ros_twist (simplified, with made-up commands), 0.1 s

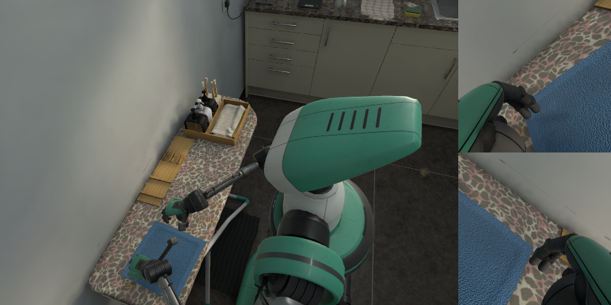R 487 2 837, 3 4 -100, 100 -4 3, 64, tips 15 7 125, 23 86 125, 7 86 125, -10 40 66, -21 39 59. L 508 201 836, 2 -5 -100, -99 15 -3, 64, tips 15 -8 125, 24 -86 125, 7 -86 125, -10 -40 66, -21 -39 59. Base. Camera 78 444 1903, 23 -61 -76, -95 -30 -5

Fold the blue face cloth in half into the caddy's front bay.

right_twist: {linear: {x: 0.014, y: 0.050, z: -0.053}, angular: {x: -0.01, y: 0.05, z: -0.05}}
right_gripper: {position: 0.066}
right_thumb: {thumb_x: 0.000, thumb_y: 0.000, thumb_z: 0.000}
right_index: {index_x: 0.000, index_y: 0.000, index_z: 0.000}
right_middle: {middle_x: 0.000, middle_y: 0.000, middle_z: 0.000}
right_ring: {ring_x: 0.000, ring_y: 0.000, ring_z: 0.000}
right_little: {little_x: 0.000, little_y: 0.000, little_z: 0.000}
left_twist: {linear: {x: 0.015, y: 0.053, z: -0.056}, angular: {x: -0.02, y: 0.02, z: -0.04}}
left_gripper: {position: 0.066}
left_thumb: {thumb_x: 0.000, thumb_y: 0.000, thumb_z: 0.000}
left_index: {index_x: 0.000, index_y: 0.000, index_z: 0.000}
left_middle: {middle_x: 0.000, middle_y: 0.000, middle_z: 0.000}
left_ring: {ring_x: 0.000, ring_y: 0.000, ring_z: 0.000}
left_little: {little_x: 0.000, little_y: 0.000, little_z: 0.000}
cmd_vel: {linear: {x: 0.000, y: 0.000}, angular: {z: 0.00}}
